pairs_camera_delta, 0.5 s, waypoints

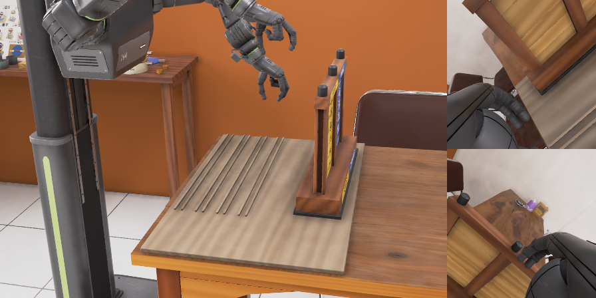R 130 -246 1547, 23 92 32, 93 -11 -34, 60, tips 12 3 105, 20 76 105, 5 76 105, -8 34 55, -18 33 50. L 141 -153 1848, 3 93 37, -96 -8 27, 32, tips 13 -17 105, 20 -61 105, 5 -61 105, -8 -34 55, -18 -32 50. Base. Camera 1479, -3 -93 -38

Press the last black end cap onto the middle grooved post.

R: position x=-3 y=+0 z=+1 rotation rx=+0.0 ry=-0.1 rz=+0.5 thumb thumb_x=+0 thumb_y=+0 thumb_z=+0 index index_x=+0 index_y=+0 index_z=+0 middle middle_x=+0 middle_y=+1 middle_z=+0 ring ring_x=+0 ring_y=+0 ring_z=+0 little little_x=+0 little_y=+0 little_z=-1 | L: position x=+0 y=+0 z=+0 grip=-1 thumb thumb_x=+0 thumb_y=+0 thumb_z=+0 index index_x=+0 index_y=+1 index_z=+0 middle middle_x=+0 middle_y=+0 middle_z=+0 ring ring_x=+0 ring_y=+0 ring_z=+0 little little_x=+0 little_y=+0 little_z=-1 | base forward=+0 left=+0 turn_left=+0.0
